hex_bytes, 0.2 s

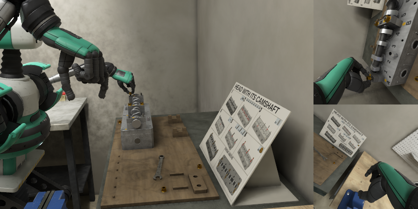R -150 126 590, 0 100 0, 100 0 7, 30, tips 15 16 125, 15 78 126, 6 44 74, -10 40 66, -22 39 59. L -153 323 1497, 21 83 52, -95 4 31, 2, tips 14 -34 124, 16 -58 125, 6 -45 65, -10 -42 59, -22 -41 53. Base. Camera 1341, -1 26 97, 100 5 0

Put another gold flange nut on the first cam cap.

800800800800800800AEF800800800800800800800800800800800800800800800817802826800800800FF1800800800800800800800800800800800800800800800800800800
